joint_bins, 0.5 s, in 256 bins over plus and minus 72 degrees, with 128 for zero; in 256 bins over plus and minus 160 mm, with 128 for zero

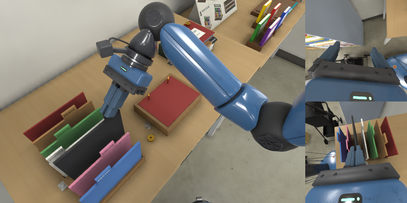R joints 11 14 103 47 -104 111, 541 -145 229, 21 68 -70, 96 -27 2, 5. L joints 17 -20 143 0 -83 128, 405 316 240, 61 19 -76, -40 -76 -51, 94. Torso joints 807. Base. Camera 342 40 611, 25 -54 -81, -90 -44 2

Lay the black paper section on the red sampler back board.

155 114 152 135 119 103 0 128 128 128 128 128 128 255 128 128 128 128
